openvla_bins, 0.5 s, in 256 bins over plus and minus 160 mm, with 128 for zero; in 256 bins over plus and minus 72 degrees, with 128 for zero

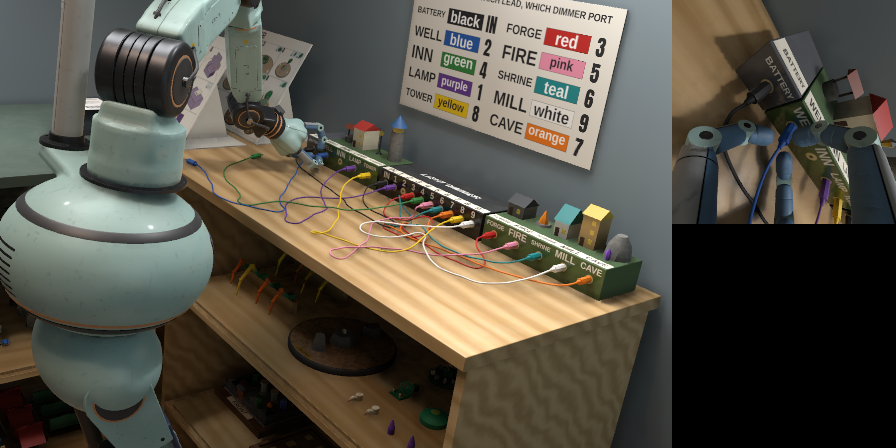R -43 -169 1925, 64 36 68, 76 -14 -63, 23, tips 0 -20 133, 16 9 133, -16 10 133. Base. Camera 539, 11 -93 -34

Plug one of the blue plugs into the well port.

125 128 126 128 128 128 49 128 128 127 128 128 128 128 128 128 128 128 128
